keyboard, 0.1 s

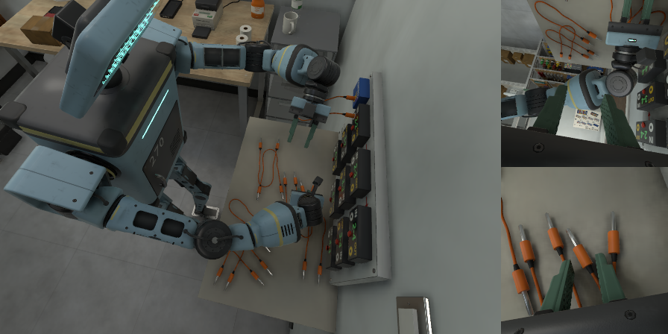R 211 873 359, 12 77 62, 98 0 -18, 28. L 150 609 418, -29 66 -69, 92 0 -39, 42. Base. Camera 896, 0 88 47, 100 0 0

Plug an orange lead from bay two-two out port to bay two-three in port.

R> f2 w2
